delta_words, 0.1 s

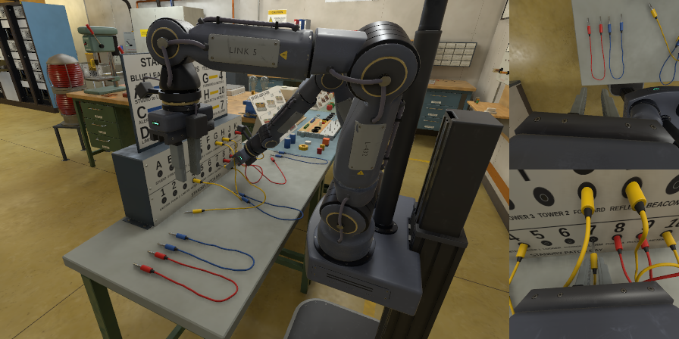R -95 464 1019, -67 67 32, 44 0 90, 13. L -126 231 480, 0 100 0, 56 1 83, 26. Base. Camera 544, 0 43 90, 100 -1 0

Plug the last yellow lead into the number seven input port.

R left 13 away 6 close 12 L right 0 B500500500
